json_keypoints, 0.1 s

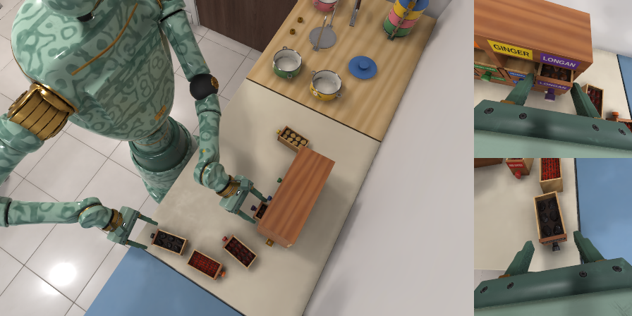R 317 -362 64, 66 13 -74, 19 -98 0, 72. L 599 -118 137, 79 1 -61, 1 -100 -1, 68. Base. Camera 656 -298 1090, -20 30 -93, 86 51 -2
{"right": {"points": [238.3, -377.3, 153.3, 308.7, -316.8, 64.3, 326.0, -407.3, 64.2]}, "left": {"points": [504.5, -118.9, 210.9, 599.5, -161.4, 136.9, 598.7, -73.7, 137.4]}, "base": [0.0, 0.0, 0.000]}

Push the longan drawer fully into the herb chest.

{"right": {"points": [238.1, -376.9, 153.5, 308.5, -316.5, 64.6, 325.8, -406.9, 64.5]}, "left": {"points": [486.2, -118.1, 210.6, 581.2, -160.6, 136.4, 580.3, -72.9, 137.0]}, "base": [0.0, -0.1, 0.000]}
